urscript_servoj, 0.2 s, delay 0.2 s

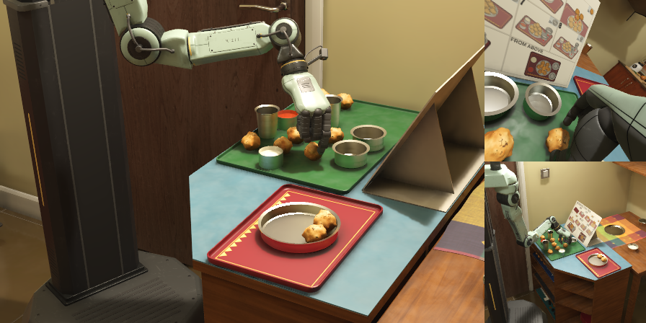R joints -49 10 89 -34 -82 65, 498 322 51, 0 -1 -100, 96 -28 0, 30, tips 20 22 149, 20 91 150, 8 53 89, -13 48 79. Torso joints 728. Camera 1797 -844 861, -72 53 -44, 60 80 -3
servoj([-0.8545, 0.1696, 1.5469, -0.5868, -1.4398, 1.1305])
rq_move(189)
set_thumb([0.020, 0.022, 0.149])
set_index([0.020, 0.091, 0.150])
set_middle([0.008, 0.053, 0.089])
set_ring([-0.013, 0.048, 0.079])
set_torso([0.728])

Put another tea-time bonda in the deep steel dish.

servoj([-0.8528, 0.1642, 1.5296, -0.5841, -1.4137, 1.1459])
rq_move(207)
set_thumb([0.020, 0.029, 0.149])
set_index([0.020, 0.084, 0.150])
set_middle([0.007, 0.053, 0.089])
set_ring([-0.013, 0.049, 0.079])
